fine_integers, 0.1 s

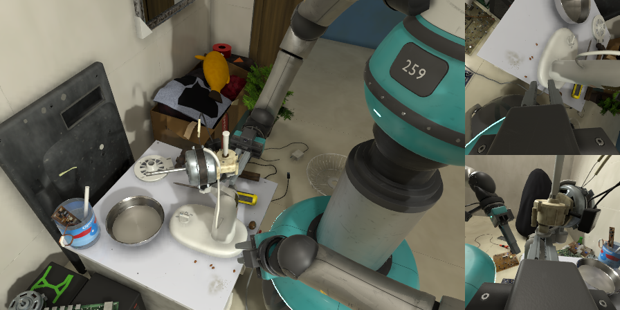R 219 -207 210, 72 69 -7, 69 -72 -1, 8. L 238 -75 106, 12 -56 -82, -13 -83 54, 20. Camera 431 223 752, -32 -64 -70, -92 40 6
21867,-20746,20996,-18407,-7317,-17210,777,23820,-7467,10635,25468,-1217,2043,1967

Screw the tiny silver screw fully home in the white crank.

22010,-20852,20996,-17376,-8474,-16236,0,23821,-7469,10637,25466,-1218,2042,1968
